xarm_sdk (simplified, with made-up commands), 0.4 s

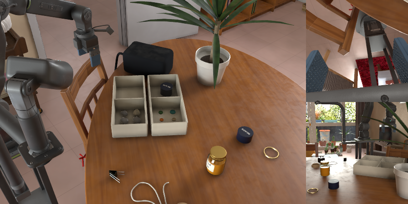R 409 89 286, 0 0 -100, 0 -100 0, 94. Camera -45 -888 958, 47 59 -66, 78 -62 0
arm.set_servo_cartesian([408.8, 88.5, 286.2, -180.0, 0.0, 0.1])
arm.set_gripper_position(850)

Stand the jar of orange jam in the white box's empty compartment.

arm.set_servo_cartesian([423.9, 33.3, 275.1, -181.0, -2.7, -4.9])
